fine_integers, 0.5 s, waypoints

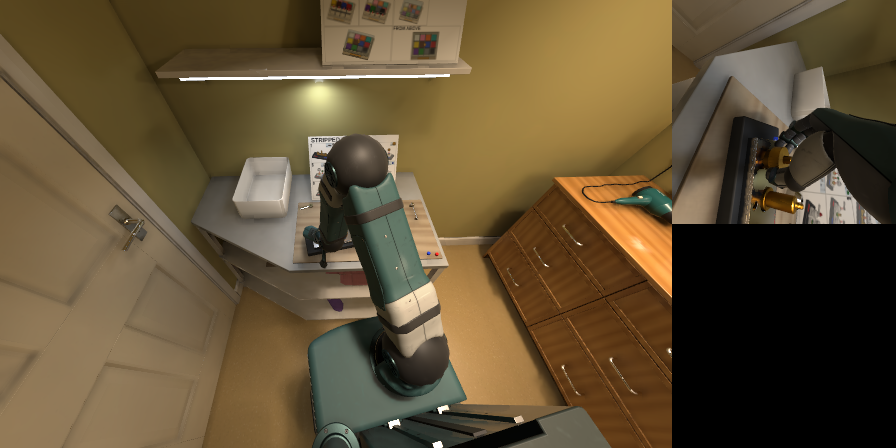R 541 116 71, 39 -33 -86, 66 75 1, 29, tips 15 24 124, 24 68 125, 7 69 125. Base. Head -12 52. Camera 14 157 821, 61 -13 -78, -21 -98 0
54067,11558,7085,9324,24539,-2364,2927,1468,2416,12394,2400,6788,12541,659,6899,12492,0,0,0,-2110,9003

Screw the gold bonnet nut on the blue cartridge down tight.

54266,11304,7207,22802,22781,1831,1284,1668,3916,12095,2300,5888,12341,559,6099,12292,0,-1,-10,-2110,9003
